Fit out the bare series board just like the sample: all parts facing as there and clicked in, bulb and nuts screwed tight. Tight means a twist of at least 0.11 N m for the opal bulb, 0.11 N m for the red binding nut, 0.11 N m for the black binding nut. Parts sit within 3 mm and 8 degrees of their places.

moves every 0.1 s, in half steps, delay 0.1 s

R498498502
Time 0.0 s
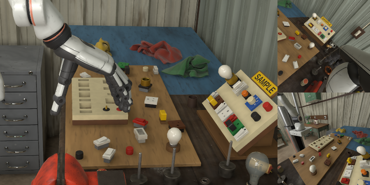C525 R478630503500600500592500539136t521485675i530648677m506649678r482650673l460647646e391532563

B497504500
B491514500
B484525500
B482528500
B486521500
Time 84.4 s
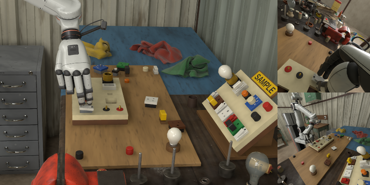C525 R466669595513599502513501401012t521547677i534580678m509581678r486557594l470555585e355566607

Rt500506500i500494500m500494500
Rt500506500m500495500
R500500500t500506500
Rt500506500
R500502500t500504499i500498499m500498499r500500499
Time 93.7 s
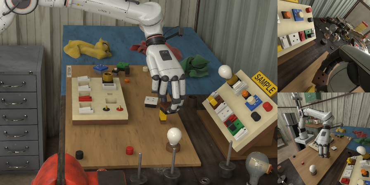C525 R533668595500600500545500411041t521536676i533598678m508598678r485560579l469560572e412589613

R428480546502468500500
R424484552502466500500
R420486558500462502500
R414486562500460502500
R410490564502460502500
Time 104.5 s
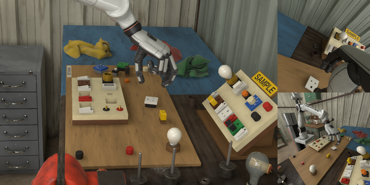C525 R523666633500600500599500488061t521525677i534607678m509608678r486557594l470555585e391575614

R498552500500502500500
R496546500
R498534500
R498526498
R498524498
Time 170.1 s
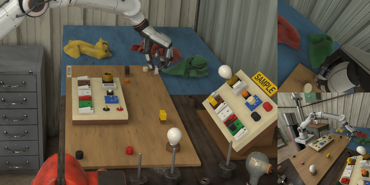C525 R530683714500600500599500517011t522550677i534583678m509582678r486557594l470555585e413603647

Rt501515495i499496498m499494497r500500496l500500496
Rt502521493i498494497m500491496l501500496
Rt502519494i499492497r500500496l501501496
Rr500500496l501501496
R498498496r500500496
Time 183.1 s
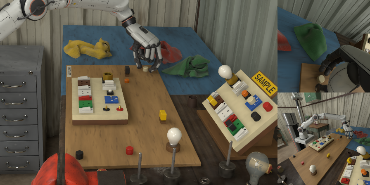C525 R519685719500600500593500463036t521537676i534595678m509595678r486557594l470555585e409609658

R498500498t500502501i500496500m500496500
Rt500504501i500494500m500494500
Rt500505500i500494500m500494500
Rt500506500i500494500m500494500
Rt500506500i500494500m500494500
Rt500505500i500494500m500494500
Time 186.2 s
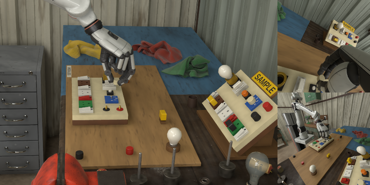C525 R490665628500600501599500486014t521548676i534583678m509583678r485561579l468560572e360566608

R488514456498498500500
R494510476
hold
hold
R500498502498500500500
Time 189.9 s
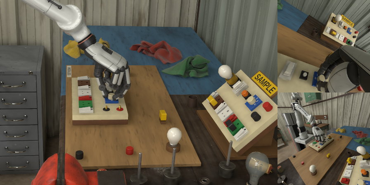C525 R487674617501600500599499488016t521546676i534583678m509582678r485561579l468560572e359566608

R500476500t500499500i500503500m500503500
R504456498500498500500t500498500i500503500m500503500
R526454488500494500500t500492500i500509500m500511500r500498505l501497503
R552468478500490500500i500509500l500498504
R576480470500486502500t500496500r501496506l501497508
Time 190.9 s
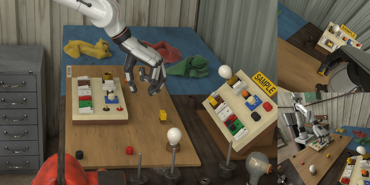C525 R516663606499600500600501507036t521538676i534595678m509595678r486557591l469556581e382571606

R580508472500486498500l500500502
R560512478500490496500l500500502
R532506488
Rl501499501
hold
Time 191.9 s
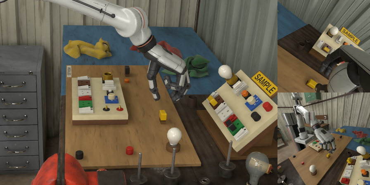C525 R533666601500600500599500516036t521538676i534595678m509596678r486557594l470555584e400580602

R494562502t500501500m500498500r499500500
R498550500t501503499i499498499m500498499r500500499
R498540500t500499501i499500500m501500500r500500501
R498534502
R498518500
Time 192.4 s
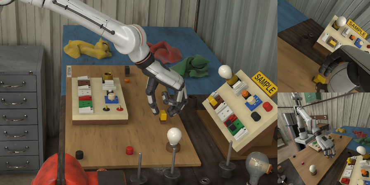C525 R532680601499600500599501515031t521541676i533593678m509593678r486557594l470555584e403582601

Ri501500500m499500500
hold
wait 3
R498496502
hold
hold
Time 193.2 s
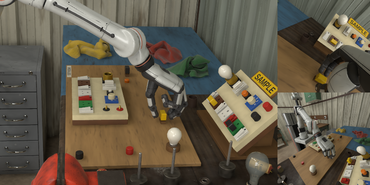C525 R533682601499600500599500515032t521540677i534593678m509593678r486557594l470555584e404582601

hold
Rt500506500i500495500m500495500
hold
Rt500506500i500495500m500495500
Rt500505500i500495500m500495500
Rt500505500i500495500m500495500
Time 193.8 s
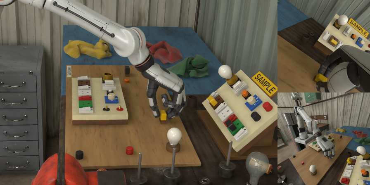C525 R533682601499600500599500515020t521546677i534587678m508587678r486557594l470555584e404582602

Rt500505500i500495500m500495500
Rt500502499i499499500m501500500r500500499
Rt501509497i499497498m500497498r500500498l500501499
Rt501516495i498494498m500494497r500500496l501500496
Rt502519494i498491497m499491496r500500496l501501496
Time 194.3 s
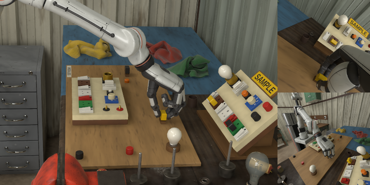C525 R533682601499600500599500515014t522549677i534584678m509584678r486557593l470556584e404582602

Rr500500496l501501496
Rt502518494i499490497r500500496l501501496
Rr500501496
Rr500501496l500501497
Rr500501496l500501497
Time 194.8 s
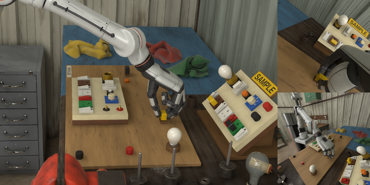C525 R533682601499600500599500515013t521550676i534584678m509584678r486557586l470557577e404582602

hold
R498494500r500501496l500501497
R498490500
R498484500
R498482500r499502499l500501499
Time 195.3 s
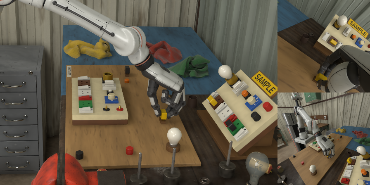C525 R532681601500600500599500515013t521550676i534584678m509584678r486558581l469559573e403582602

R498480500
R496482500
R492476502t501518494r500502499
R484468508
R472460518
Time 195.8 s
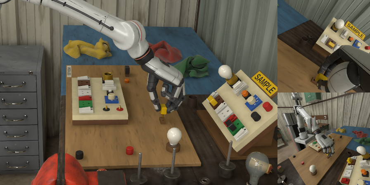C525 R532675602500600500599500515013t521550676i534584678m509584678r486561580l469560572e402581602

R460458528
R444460536
R432462542
R422466548
R414474552
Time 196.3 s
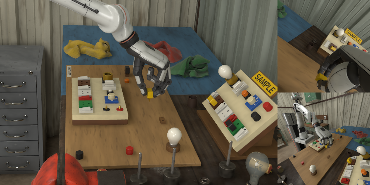C525 R518665611501600500599499514013t521550676i534584678m509584678r486561579l469560572e388573605

R408480556
R406480558
R408484556
R408488558
R408494558
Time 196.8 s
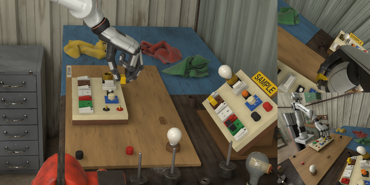C525 R493660626501600500599499514012t521550676i534584678m509584678r486561579l469560572e364567608

R408498558
R410504558
R412510562
R418516558
R424524550
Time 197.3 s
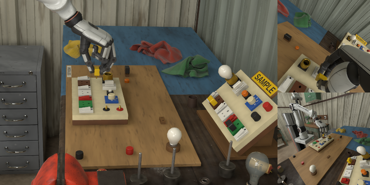C525 R469661642501600500599499514012t521550676i534584678m509584678r486561579l469560572e343567604

R440528538
R462528522
R480522510
hold
R500502500
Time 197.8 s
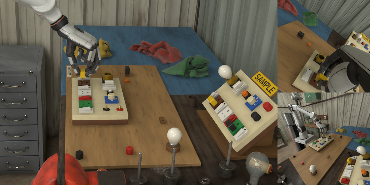C525 R458667649500600500599500515012t521550676i534584678m509584678r486561579l469560572e337568600

R500500500
hold
R498500498
R498504496502502498500
R496506496502502496500
R496508496502502496500
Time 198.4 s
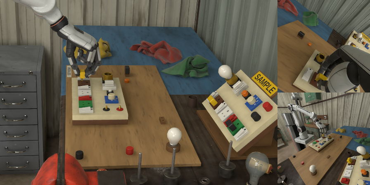C525 R458668649500600501599500514012t521550676i534584678m509584678r486561579l469560572e337568600

R498506498
R500508498
R500508498
R500508498t502517494m500491496
R498508498
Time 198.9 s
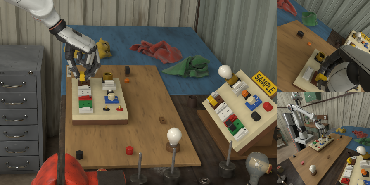C525 R457670649502600502599498513012t521550676i534584678m509584678r486561579l469560572e336568600

R498508498
hold
hold
R498500498
R498496498
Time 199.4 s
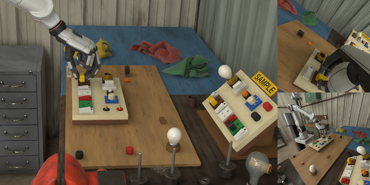C525 R457671649502600502599498513013t521550676i534583678m509584677r486561579l469560572e336568600

hold
R500498500
R500498502
R496498502
R496498498
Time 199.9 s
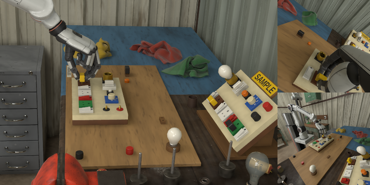C525 R457671649502600502599498513013t521550676i534583678m509584677r486561579l469560572e336568600

R496500496
hold
R500500498
R500502500
hold
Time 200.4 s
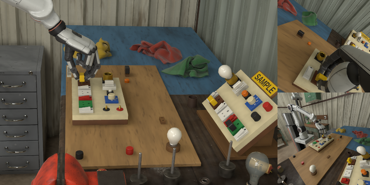C525 R457671649502600502599497513013t521550676i534583678m509584677r486561579l469560572e336568600

hold
R498500498
R498502498
Rt503517495
hold
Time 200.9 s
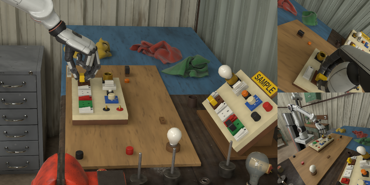C525 R457671649502600502599498513013t521550676i534584678m509584677r486561579l469560572e336568600

hold
R498504498
R498510498
R498512500
R498512500
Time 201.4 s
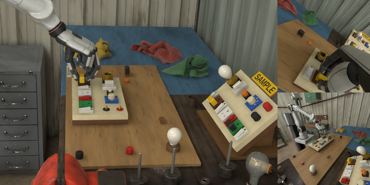C525 R457672648502600502599497513013t522550676i534584678m509584677r486561579l469560572e337568600

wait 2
R498502500t502513496i498493497m499493497
R496500500t501504499i499498499m500498499
R498500500t500499500i500501500m500501500
R498496498t500498500m500501500
R498478498t500498500i500501500m500501500
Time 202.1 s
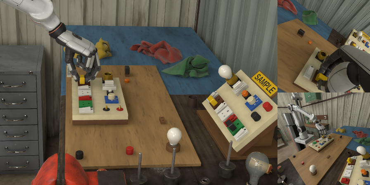C525 R457673649502600502599498513015t521549676i534585678m509585678r486561579l469560572e337568600

R502458500t500498500i500502500m500502500
R514450514t500495500i500505499m500505499r500499502l500499502
R526458534t500493500i500507500m500506500r500500505
R540472554r500498505l501497507
R552482568498498502500r500497509l501499504
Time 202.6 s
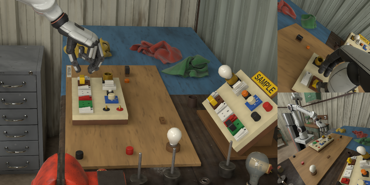C525 R460663652502600502599498513026t521543676i534591678m509591677r486560582l468559574e338568600

R562488578l501498507
R564492582r499501505l501499506
R566494584r500500503l501498504
R566498586502498500500r500500502l500500502
R564502584r500499502l500500501
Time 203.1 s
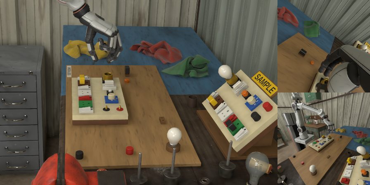C525 R476660673500600500599500514031t521540676i534593678m509593678r486558592l470556583e360566611

R564504584
R562506582
R558510576502498498500
R550512564
R538512548
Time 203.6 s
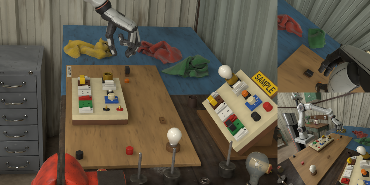C525 R494662696499600500599501515031t521540676i534593678m509593678r486558593l469556584e381573627

R520506524
hold
R500496498502500498500
hold
hold
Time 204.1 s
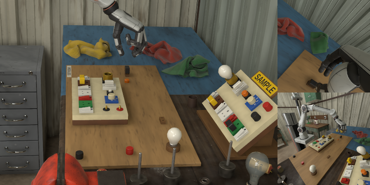C525 R499664703499600500599501516031t521540676i534593678m509593678r486558593l469556584e386577632

hold
hold
R498498496
R500498494
R500498496
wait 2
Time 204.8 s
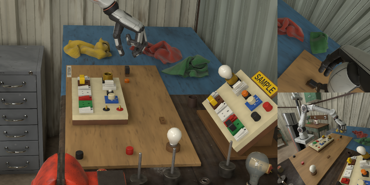C525 R499664702499600500599501516031t521540676i534593678m509593678r486558593l469556584e386577632

hold
R498528498
R498556496500502500500
R498566496
R498552498
R498540498
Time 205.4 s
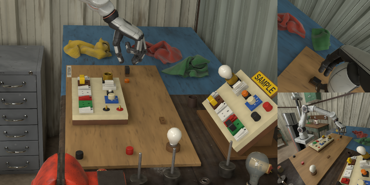C525 R499674702499600500599501515031t521540676i534593678m509593678r486558593l469556584e388578633

R498534498
R498520496
hold
hold
hold
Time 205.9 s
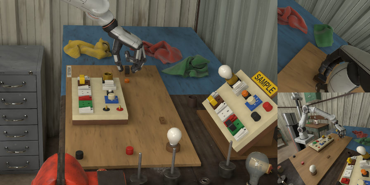C525 R499682702499600500599501515031t521540676i534593678m509593678r486558593l469556584e390579635

Rt500502500i500497500m500498500
Rt500504500i500495500m500495500
R498498500i500494500
Rt500504500i500494500m500495500
Rt500503500i500494500m500495500
